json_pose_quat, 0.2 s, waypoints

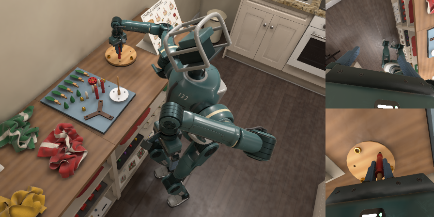R 181 -654 113, -1 1 -100, 94 34 -1, 19. L 333 303 449, 0 0 -100, 0 -100 0, 110. Base. Camera 581 668 1232, -32 -54 -78, -90 43 8
{"right": {"position": [0.181, -0.654, 0.113], "rotation": [0.009, -0.573, -0.819, -0.001], "gripper": 0.019}, "left": {"position": [0.333, 0.303, 0.449], "rotation": [0.000, -1.000, 0.000, 0.000], "gripper": 0.110}, "base": [0.000, 0.000, 0.000]}

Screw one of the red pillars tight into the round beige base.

{"right": {"position": [0.181, -0.653, 0.111], "rotation": [0.009, -0.574, -0.819, 0.000], "gripper": 0.001}, "left": {"position": [0.333, 0.303, 0.448]}}
